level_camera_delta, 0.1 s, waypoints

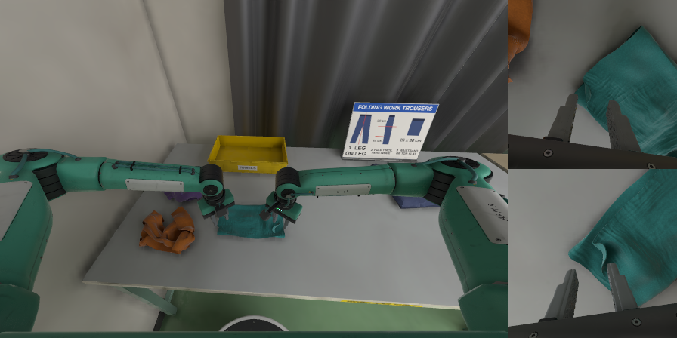R 98 567 335, 1 100 0, -81 0 59, 35. L -124 566 347, 0 100 0, 86 0 52, 35. Base. Head 0 42. Camera 632, 0 67 74, 100 0 0

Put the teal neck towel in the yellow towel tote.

R502496505500485500504 L499495505500516500504 B500501500 E498500
